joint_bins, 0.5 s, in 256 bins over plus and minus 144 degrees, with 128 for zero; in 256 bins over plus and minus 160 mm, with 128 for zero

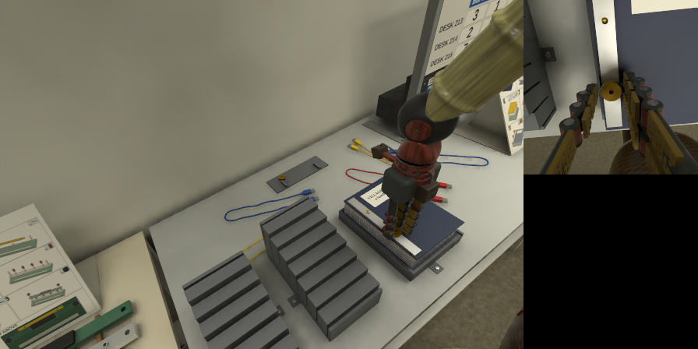R joints -13 -4 53 102 0 30 -159, 441 97 106, -1 0 -100, -13 -99 1, 31. Torso joints 255. Base. Camera 271 499 630, 67 -36 -65, -58 -80 -15

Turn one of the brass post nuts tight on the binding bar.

128 128 128 128 128 128 124 1 128 128 128 128
